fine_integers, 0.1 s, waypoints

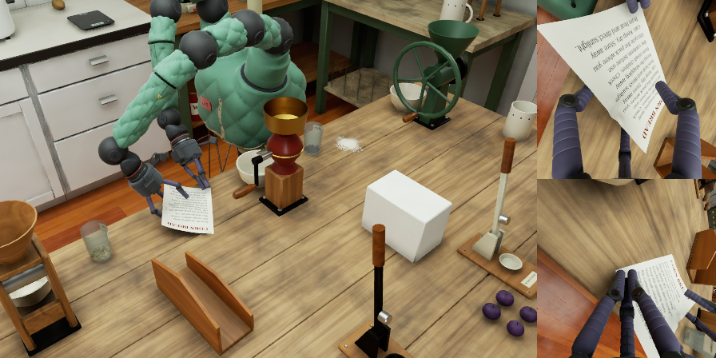R 406 291 17, 0 77 -64, -1 64 77, 6. L 542 329 36, -46 28 -85, -72 44 53, 87. Camera 978 1318 958, -49 -61 -62, -78 63 0
40580,29075,1677,-158,28400,13376,623,54187,32893,3605,13674,-24237,-7021,8730

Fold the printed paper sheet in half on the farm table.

40404,28898,1288,-136,28495,13279,840,53879,33127,4405,13660,-24203,-7054,8732
